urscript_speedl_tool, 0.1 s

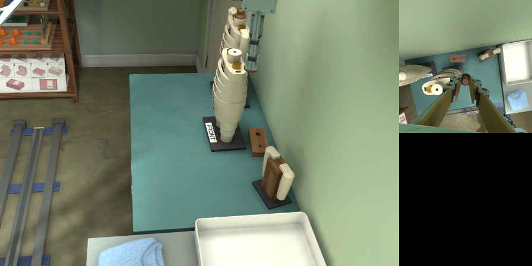R 187 637 1034, 3 100 0, -17 1 -99, 24. Base. Camera 1010, 4 66 75, 100 -7 0

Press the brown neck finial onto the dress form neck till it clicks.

speedl(in_tool([-0.113, -0.171, -0.080, 0.00, 0.01, 0.23]), a=5)
rq_move(239)
set_base([0.000, 0.000, 0.00])
